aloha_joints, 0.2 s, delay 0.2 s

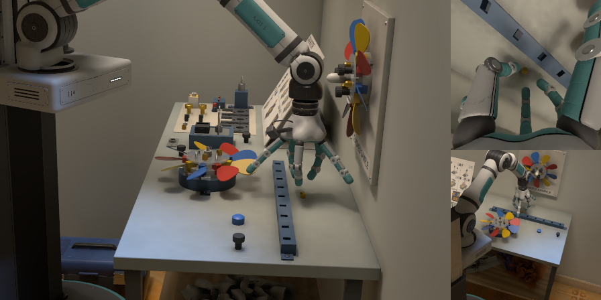R joints -12 52 79 -4 47 -86, 688 118 53, 3 -4 -100, -17 98 -5, 44, tips 0 -30 147, 113 -37 129, 17 24 146, -18 24 146, -113 -37 129. Torso joints 633. Camera 1183 -1358 614, -40 86 -31, 90 43 3
[-0.203, 0.911, 1.387, -0.063, 0.822, -1.495, 0.28, 0.000, -0.030, 0.147, 0.113, -0.037, 0.129, 0.017, 0.024, 0.146, -0.018, 0.024, 0.146, -0.113, -0.037, 0.129, 0.633]

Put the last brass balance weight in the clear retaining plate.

[-0.204, 0.937, 1.361, -0.062, 0.814, -1.494, 0.28, 0.000, -0.030, 0.147, 0.113, -0.036, 0.130, 0.018, 0.024, 0.146, -0.018, 0.024, 0.146, -0.112, -0.036, 0.130, 0.633]
